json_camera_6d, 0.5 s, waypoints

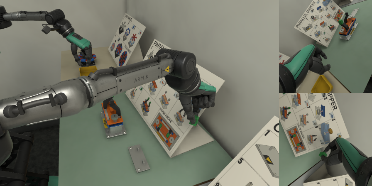R 154 67 523, 20 89 41, 57 -44 69, 1, tips 15 35 124, 16 59 125, 6 44 63, -10 42 57, -22 41 51. L -259 -138 863, -1 84 55, -98 -12 16, 12, tips 15 -28 124, 15 -66 125, 6 -44 74, -10 -40 66, -22 -39 60. Base. Camera 1342, 2 -84 -55
{"right": {"position": [0.154, 0.067, 0.523], "rotation": [-0.798, -0.096, 0.595, 0.569, -0.443, 0.693], "gripper": 0.001, "thumb": [0.015, 0.035, 0.124], "index": [0.016, 0.059, 0.125], "middle": [0.006, 0.044, 0.063], "ring": [-0.010, 0.042, 0.057], "little": [-0.022, 0.041, 0.051]}, "left": {"position": [-0.259, -0.138, 0.863], "rotation": [-0.198, 0.537, -0.820, -0.980, -0.117, 0.160], "gripper": 0.012, "thumb": [0.015, -0.028, 0.124], "index": [0.015, -0.066, 0.125], "middle": [0.006, -0.044, 0.074], "ring": [-0.010, -0.040, 0.066], "little": [-0.022, -0.039, 0.060]}, "base": [0.000, 0.000, 0.000]}

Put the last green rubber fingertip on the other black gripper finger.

{"right": {"position": [-0.001, 0.002, 0.534], "rotation": [-0.970, 0.170, 0.173, 0.054, -0.541, 0.839], "gripper": 0.000, "thumb": [0.017, 0.050, 0.118], "index": [0.019, 0.045, 0.119], "middle": [0.006, 0.044, 0.064], "ring": [-0.010, 0.042, 0.057], "little": [-0.021, 0.040, 0.052]}, "left": {"position": [-0.258, -0.138, 0.863], "rotation": [-0.198, 0.539, -0.819, -0.980, -0.117, 0.160], "gripper": 0.012, "thumb": [0.015, -0.027, 0.124], "index": [0.015, -0.066, 0.126], "middle": [0.006, -0.044, 0.075], "ring": [-0.010, -0.040, 0.066], "little": [-0.021, -0.039, 0.059]}, "base": [0.000, 0.000, 0.000]}
